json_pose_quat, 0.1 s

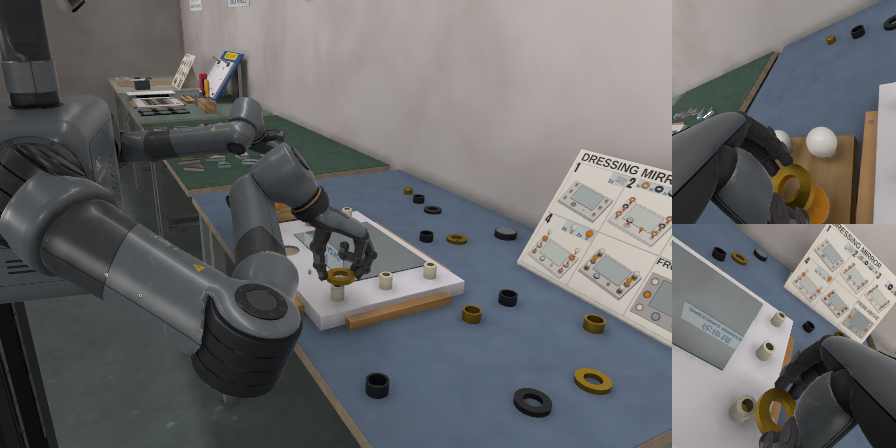R 495 -39 101, 0 0 -100, 100 5 0, 44, tips 17 14 123, 26 74 125, 6 75 125, -13 42 57. L 459 467 116, 2 1 -100, -58 -82 -2, 44, tips 17 -13 123, 26 -73 124, 6 -74 124, -13 -42 57. Base. Camera 267 -827 507, 25 90 -36, 97 -26 1
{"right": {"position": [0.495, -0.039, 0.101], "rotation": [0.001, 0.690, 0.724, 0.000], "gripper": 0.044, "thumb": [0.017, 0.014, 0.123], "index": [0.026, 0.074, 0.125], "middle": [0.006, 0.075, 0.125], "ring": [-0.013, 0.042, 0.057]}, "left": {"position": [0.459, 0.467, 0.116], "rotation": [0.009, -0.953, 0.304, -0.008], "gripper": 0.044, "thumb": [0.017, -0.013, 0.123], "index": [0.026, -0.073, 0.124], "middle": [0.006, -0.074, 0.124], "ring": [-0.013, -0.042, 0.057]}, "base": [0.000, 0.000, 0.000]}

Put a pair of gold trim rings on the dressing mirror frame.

{"right": {"position": [0.496, -0.040, 0.101], "rotation": [0.000, 0.690, 0.724, -0.002], "gripper": 0.029, "thumb": [0.018, 0.028, 0.121], "index": [0.025, 0.067, 0.123], "middle": [0.006, 0.068, 0.122], "ring": [-0.013, 0.041, 0.058]}, "left": {"position": [0.434, 0.422, 0.113], "rotation": [0.005, -0.949, 0.316, -0.007], "gripper": 0.029, "thumb": [0.017, -0.027, 0.121], "index": [0.026, -0.067, 0.123], "middle": [0.006, -0.066, 0.122], "ring": [-0.014, -0.043, 0.057]}}
